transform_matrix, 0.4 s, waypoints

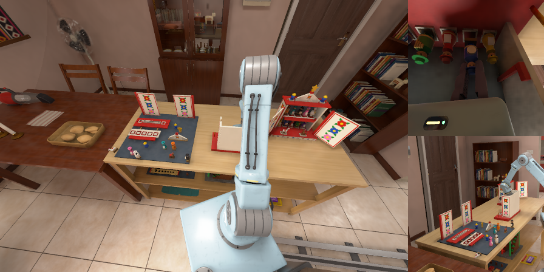R 421 -240 103, -34 3 -94, -10 -99 0, 13. Base. Head -19 49. Camera 13 159 710, 62 -21 -76, -32 -95 0
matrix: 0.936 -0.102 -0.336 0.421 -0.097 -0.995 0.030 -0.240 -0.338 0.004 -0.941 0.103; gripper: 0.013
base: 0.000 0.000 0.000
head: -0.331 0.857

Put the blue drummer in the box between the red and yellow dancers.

matrix: 0.936 -0.101 -0.337 0.422 -0.096 -0.995 0.030 -0.240 -0.338 0.005 -0.941 0.098; gripper: 0.000
